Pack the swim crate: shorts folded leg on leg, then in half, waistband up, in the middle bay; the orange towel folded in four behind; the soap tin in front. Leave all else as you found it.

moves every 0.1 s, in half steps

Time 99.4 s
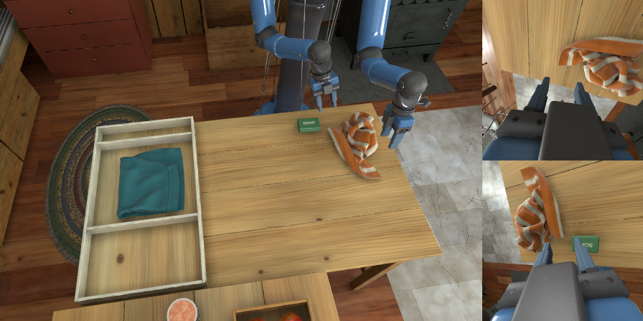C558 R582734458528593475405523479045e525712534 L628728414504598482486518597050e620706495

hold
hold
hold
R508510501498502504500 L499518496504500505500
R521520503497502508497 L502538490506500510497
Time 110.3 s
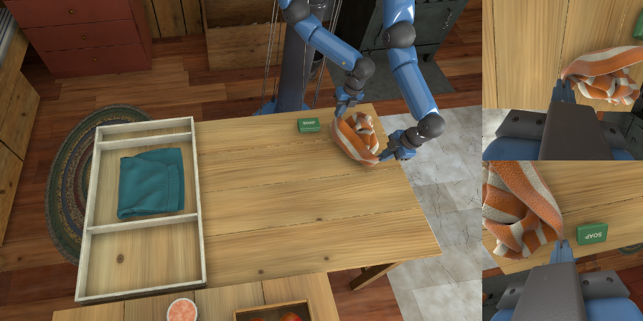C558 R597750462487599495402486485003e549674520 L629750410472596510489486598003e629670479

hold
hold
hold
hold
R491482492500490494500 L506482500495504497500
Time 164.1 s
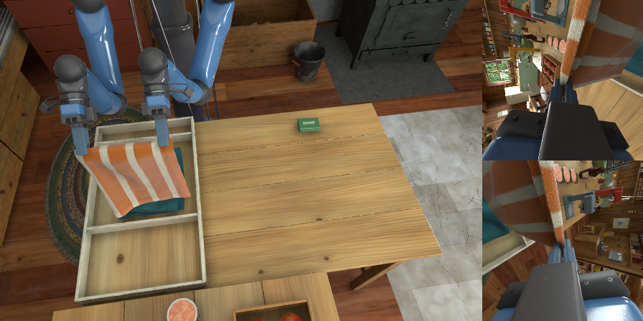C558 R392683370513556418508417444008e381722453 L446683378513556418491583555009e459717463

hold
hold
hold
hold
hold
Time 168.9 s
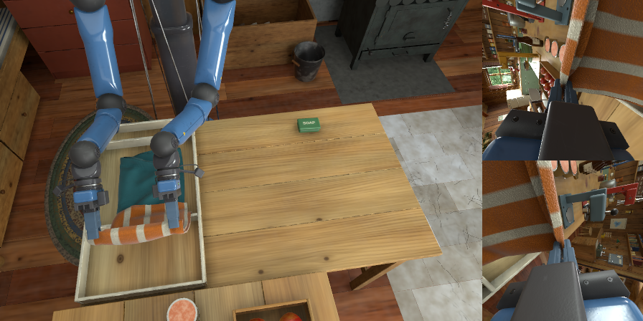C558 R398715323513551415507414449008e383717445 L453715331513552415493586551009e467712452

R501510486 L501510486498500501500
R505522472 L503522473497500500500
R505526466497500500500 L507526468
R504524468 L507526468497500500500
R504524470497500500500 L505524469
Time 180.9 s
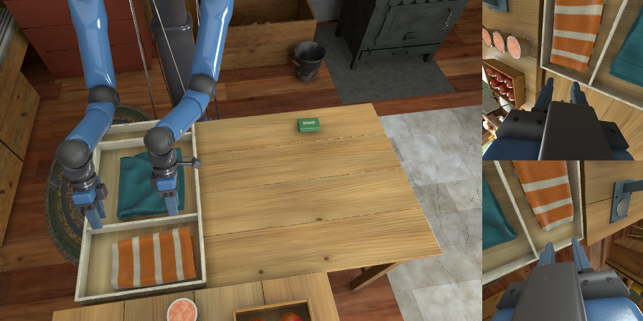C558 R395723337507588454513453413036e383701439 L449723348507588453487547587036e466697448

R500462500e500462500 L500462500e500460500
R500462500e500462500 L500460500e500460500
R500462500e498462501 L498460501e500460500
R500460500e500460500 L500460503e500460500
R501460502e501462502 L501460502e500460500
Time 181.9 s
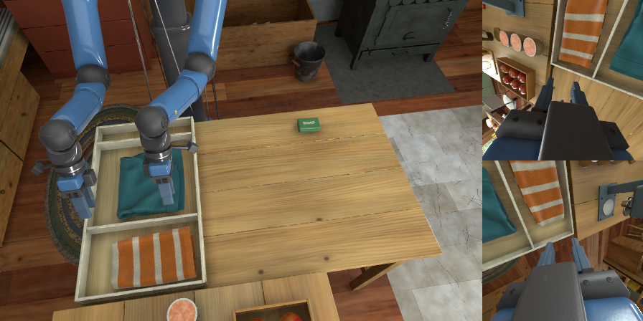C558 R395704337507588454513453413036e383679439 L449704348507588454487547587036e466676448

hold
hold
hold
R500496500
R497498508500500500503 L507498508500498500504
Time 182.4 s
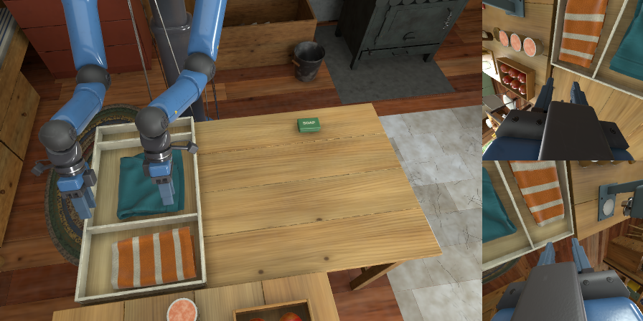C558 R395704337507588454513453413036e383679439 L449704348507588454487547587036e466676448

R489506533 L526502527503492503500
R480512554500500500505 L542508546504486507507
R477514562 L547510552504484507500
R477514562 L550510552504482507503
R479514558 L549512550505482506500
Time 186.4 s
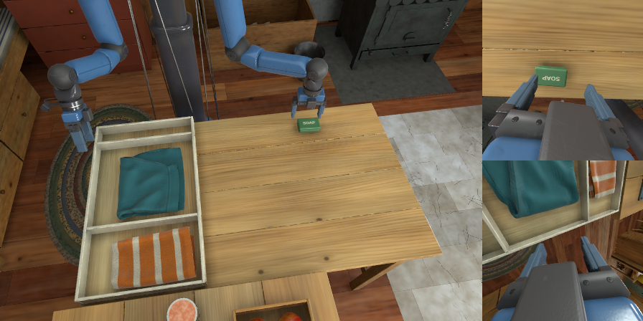C558 R369721404507588453513453413070e378702503 L564748460500600496400500502094e496701503

L527528525503492500500
L527528522503492500500
L523528520503494500500
L517528517503494500500
L512526511504494499500
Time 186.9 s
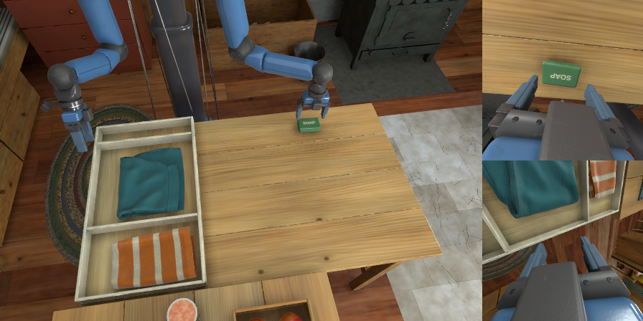C558 R369721404507588453513453413070e378702503 L571758466500600499400500494094e499700502

L508524506504494499500
L503520503
L498518501
L500518500
L500514500
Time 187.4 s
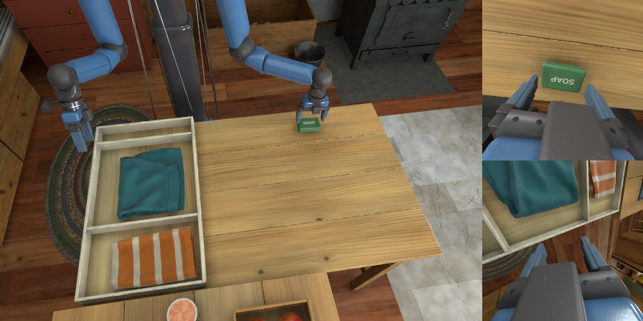C558 R369721404507588453513453413070e378702503 L571763467500600500400500492094e500700502

L500506500
hold
hold
L500506500
L500512500
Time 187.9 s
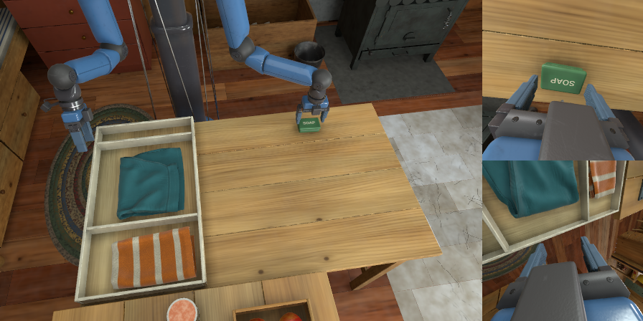C558 R369721404507588453513453413070e378702503 L571765466500600500400500492094e500700502

L500512500
L500510500
L500508500
L500508500
L500506500
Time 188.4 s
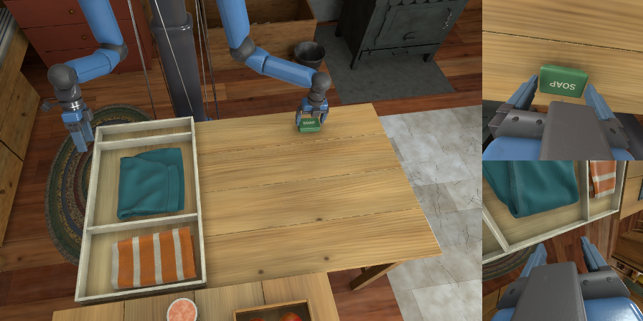C558 R369721404507588453513453413070e378702503 L571768466500600500400500492094e500700502

L500506500
L500506500
L500506500
hold
L498502501
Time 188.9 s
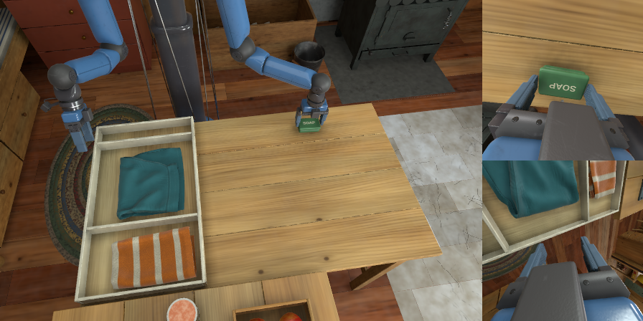C558 R369721404507588453513453413070e378702503 L571769466500600500400500492094e500700502

hold
hold
L500500500
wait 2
L500502500
L500506500
L500508500
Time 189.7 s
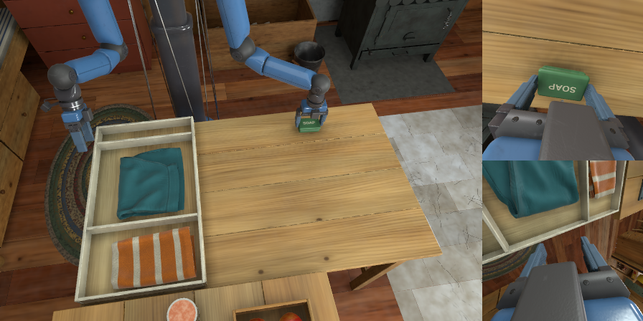C558 R369721404507588453513453413070e378702503 L571770466500600500400500492094e500700502

L501508502
L501506502
L500506500
L500508500
L500506500
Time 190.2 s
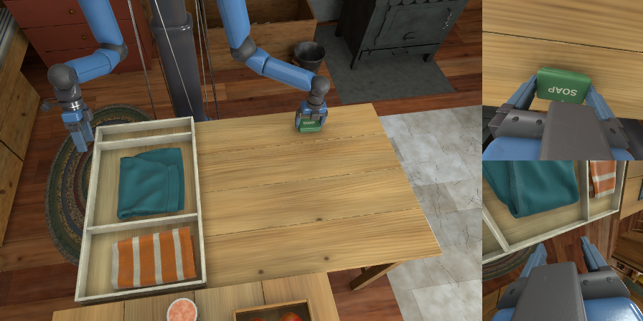C558 R369721404507588453513453413070e378702503 L571772467500600500400500492094e501700501

L500502500
hold
L500500500
hold
L500500500500500500496
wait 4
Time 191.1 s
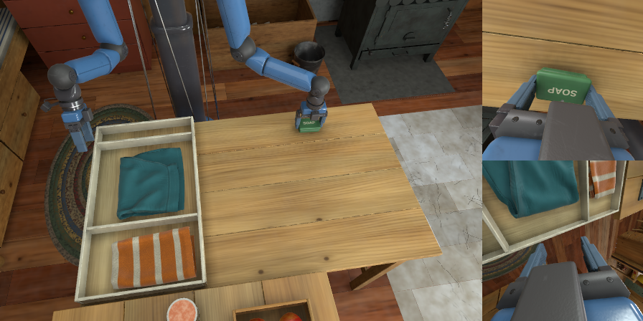C558 R369721404507588453513453413070e378702503 L571773466500600500400500492092e501700501

hold
hold
L500500500500500500496
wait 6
L500494500
L498490501
L498486501
L497484500
L496480498
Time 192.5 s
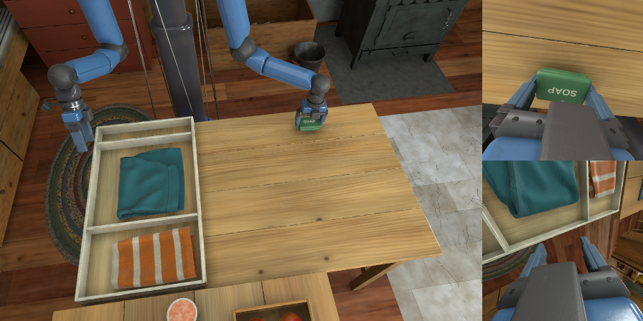C558 R369721404507588453513453413070e378702503 L571770467500600500400500492092e500700502

L494476500
L490472501
L486468499500498500500
L483466499
L480462499
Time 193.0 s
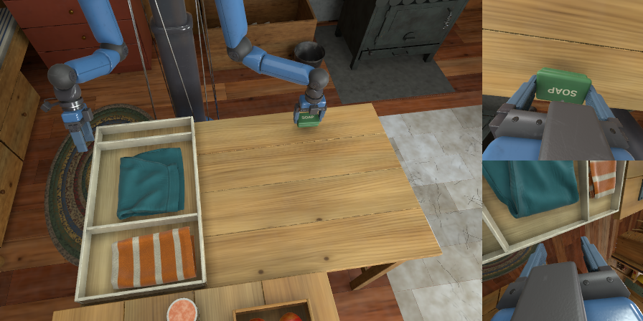C558 R369721404507588453513453413070e378702503 L568762466500600500400501492092e497701503

L477458498
L477458498
L484474500
L496492501498498501500
hold
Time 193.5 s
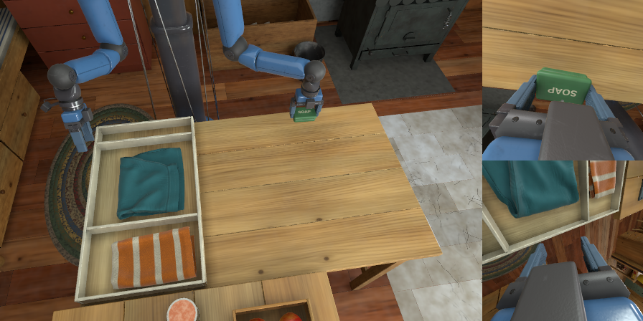C558 R369721404507588453513453413070e378702503 L563754466500600500400500491092e494701504

hold
hold
hold
L471492494
L444484487
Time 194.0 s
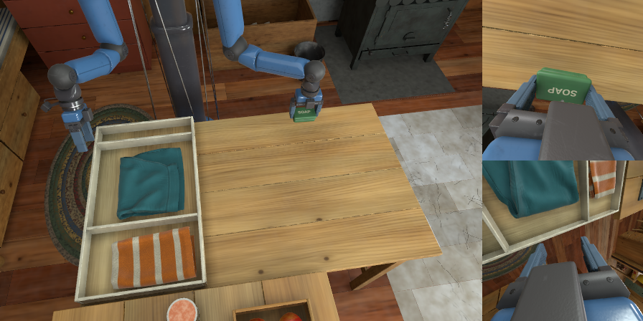C558 R369721404507588453513453413070e378702503 L561754465500600500400500491092e492702505

L433484487
L431486488501498502500
L431488488
L431488488
L429492488
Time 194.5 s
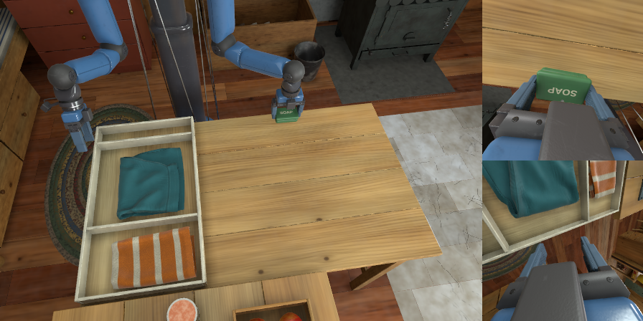C558 R369721404507588453513453413070e378702503 L542750462500600501401500490092e481702512

L427494489500498500500
L424494489
L421496489
L420498490
L417498490
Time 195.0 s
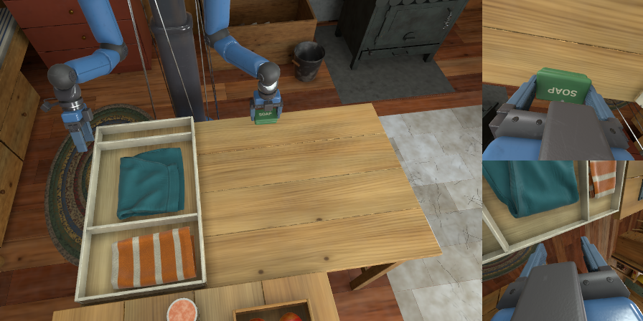C558 R369721404507588453513453413070e378702503 L521749459501600501401501489092e475701523

L414498489498498501500
L414498489
L414498489
L414498489
L413500491
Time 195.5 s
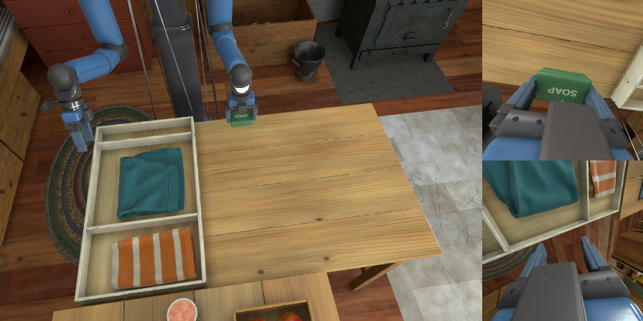C558 R369721404507588453513453413070e378702503 L497749456501600500401501488092e479699533

L413500491
L411500492500498503500
L410500493
L407500496
L405500497
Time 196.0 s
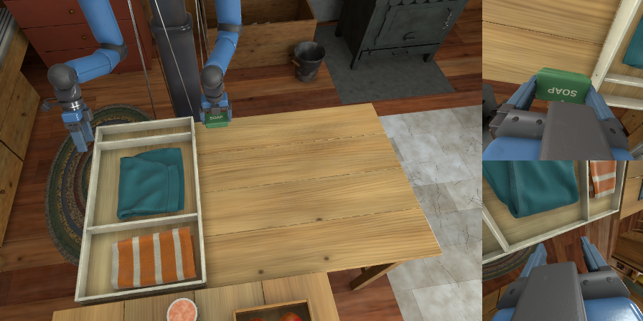C558 R369721404507588453513453413070e378702503 L472749454500600500401500487092e489699531

L404502499
L403502501500498500500
L409502502
L415502502
L422502501
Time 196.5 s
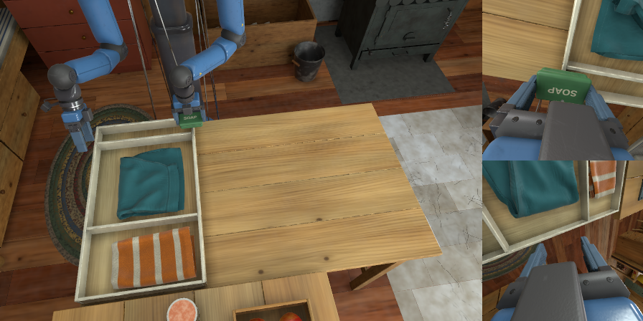C558 R369721404507588453513453413070e378702503 L447750455501600500401501486092e491701520

L430502502
L436502502
L442504503
L447504503
L453506504
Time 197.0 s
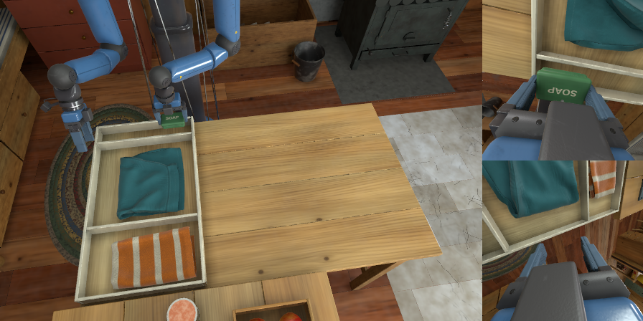C558 R369721404507588453513453413070e378702503 L430751456501600500401501486092e486702511

L464506502
L474508501
L484508500
L493508501
L497508500
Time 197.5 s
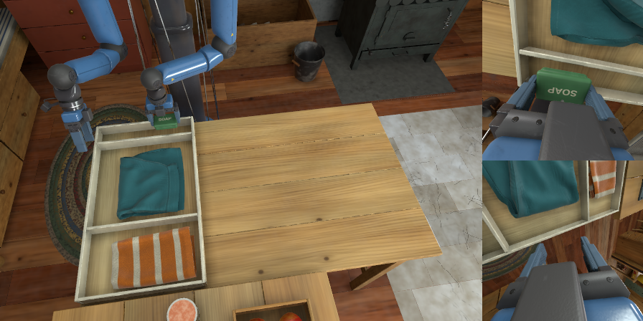C558 R369721404507588453513453413070e378702503 L423754456500600500401500486092e483702508

L499510498
hold
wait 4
L501498502
hold
hold
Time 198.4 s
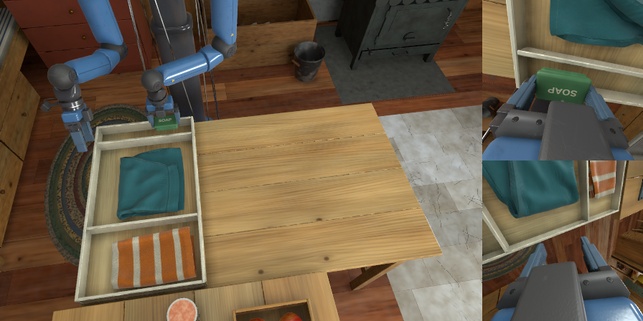C558 R369721404507588453513453413070e378702503 L423755456500600500401500486092e483702508

L500504503
L500510503
L498514501
L500514500
L500516500
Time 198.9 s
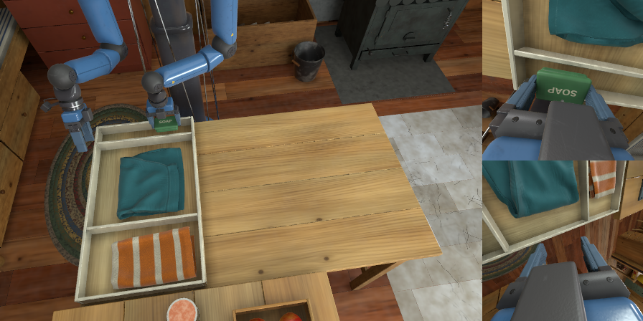C558 R369721404507588453513453413070e378702503 L423758456500600500401500486092e483702509

L501518502
L501518502
L500518500
L500518500
L500520500
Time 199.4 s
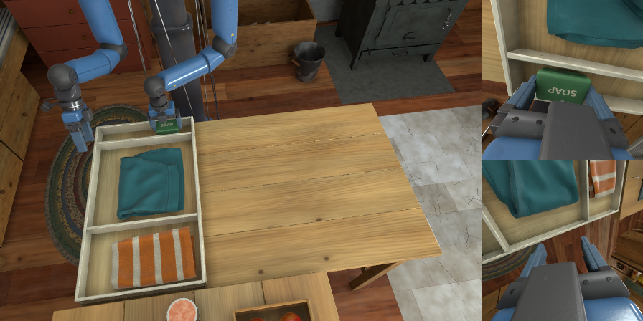C558 R369721404507588453513453413070e378702503 L423763456500600500401500486092e483702509

L500520500
L500516500
L498512501
L498510501
L500510500
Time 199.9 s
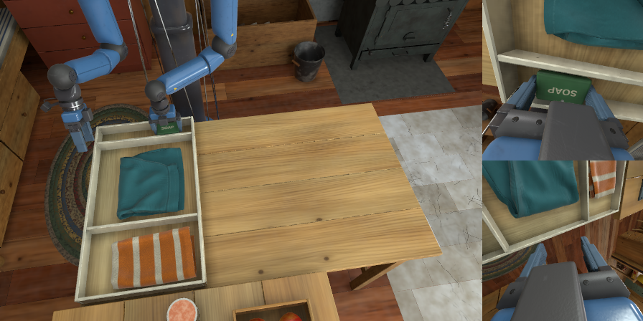C558 R369721404507588453513453413070e378702503 L423768456500600500401500486092e483702508

L500508500
L500506500
L500504500
L500504500
L500504500
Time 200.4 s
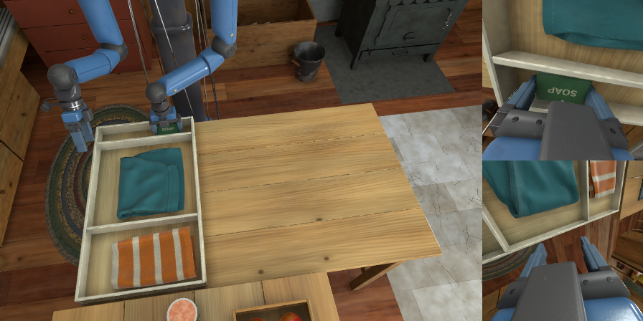C558 R369721404507588453513453413070e378702503 L423770456500600500401500486092e483702508

hold
L500500500
hold
hold
L500500500500500500510
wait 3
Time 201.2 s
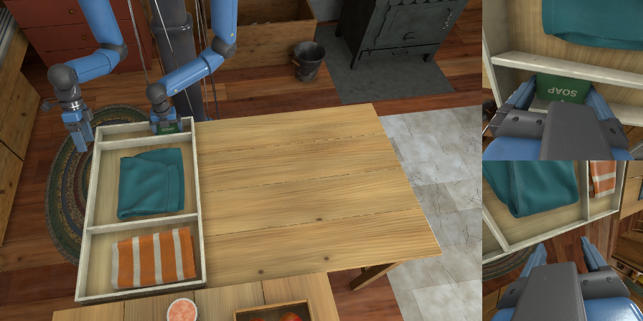C558 R369721404507588453513453413070e378702503 L423771456500600500401500486094e483702508

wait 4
L500498500
L500494500
L501492502
L501492502
L500492500
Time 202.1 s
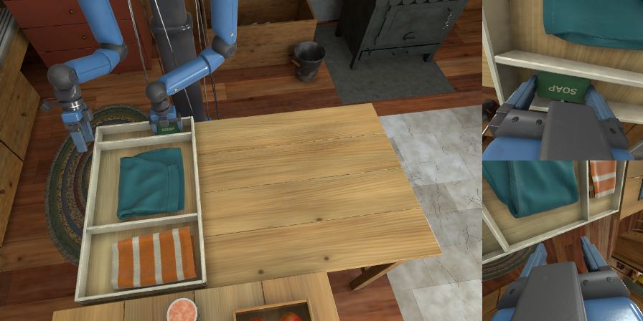C558 R369721404507588453513453413070e378702503 L423769456500600500401500486094e483702508

L500490500
L500488500
L498488501
L498488501
L501486502
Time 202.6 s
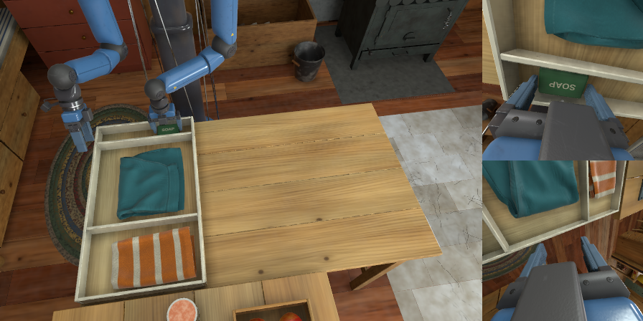C558 R369721404507588453513453413070e378702503 L423766456500600500401500486094e483702509

L501484502
L500482500
L500480500
L500478500
L500476500
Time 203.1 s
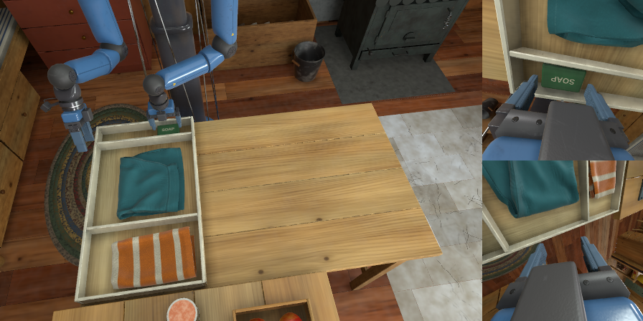C558 R369721404507588453513453413070e378702503 L423760457500600500401500486094e483702509

L500476500
L500486500
hold
hold
L503476497494500500500
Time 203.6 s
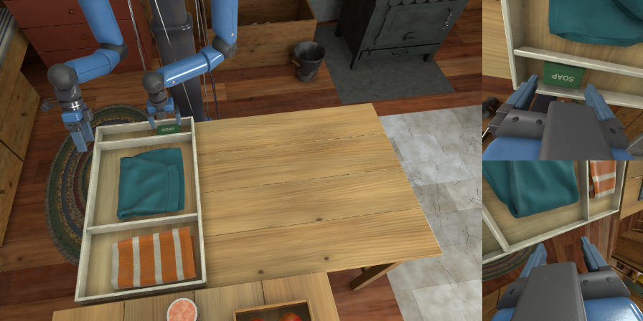C558 R369721404507588453513453413070e378702503 L423757456500600500401500486094e483702509

L506452495492500499500
L512444495490500498500
L516448494490500498500
L518452490490498498500
L521454487489498499500
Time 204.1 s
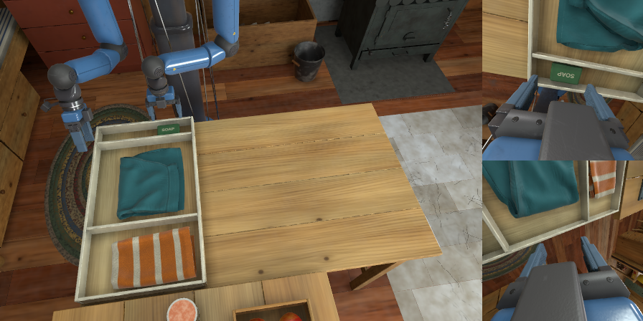C558 R369721404507588453513453413070e378702503 L427742454501599490401500485094e485702510

L525458486487500498500
L531460487487500498500
L537462484487500498500
L543462479487500498500
L550464478486500496500
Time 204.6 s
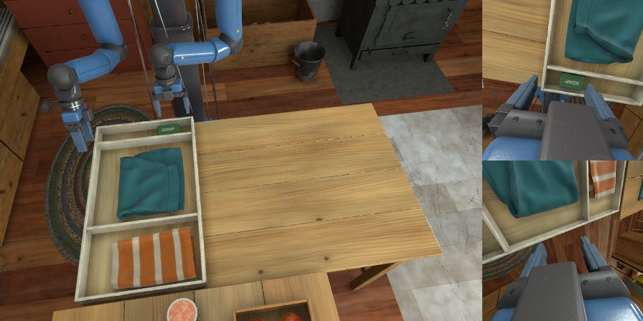C558 R369721404507588453513453413070e378702503 L437731449503597478401500485094e489702514

L557464477486500496500
L563466475487500498500
L570468471486500499500
L576470469485500497500
L580470468486500496500
